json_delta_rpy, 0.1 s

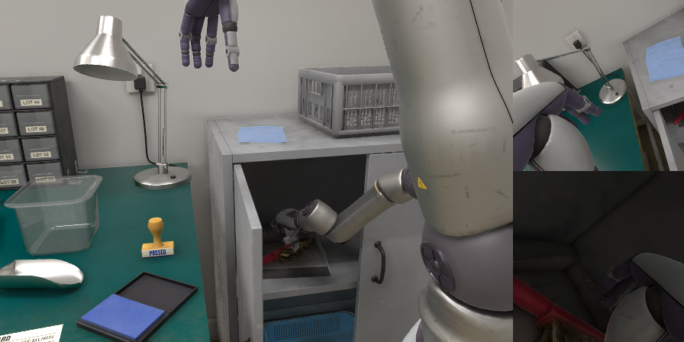R 792 -101 553, 36 -24 -90, 93 7 35, 64, tips 17 11 137, 26 92 138, 6 92 138, -15 92 134. L 517 241 1121, 0 0 -100, -100 0 0, 106, tips 17 12 136, 28 -115 137, 6 -116 138, -18 -116 134. Camera -154 553 1157, 82 -48 -31, -51 -86 -1

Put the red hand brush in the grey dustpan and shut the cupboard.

{"right": {"position": {"x": -0.2, "y": 0.4, "z": 9.7}}}
